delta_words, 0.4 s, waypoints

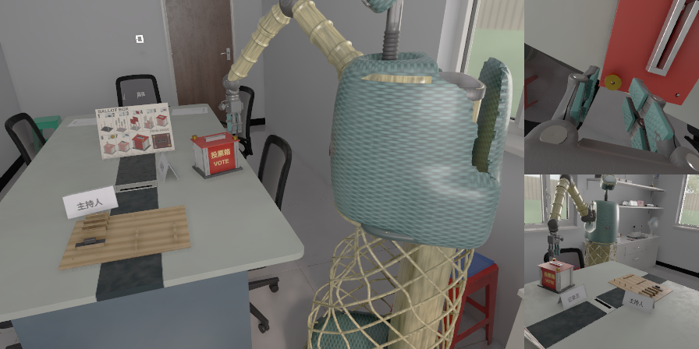R -158 549 1793, 0 100 1, -47 -1 88, 44. Base. Camera 780, -1 41 91, 100 3 0

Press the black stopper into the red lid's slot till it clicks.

R up 16 tipaway 0 B500500500
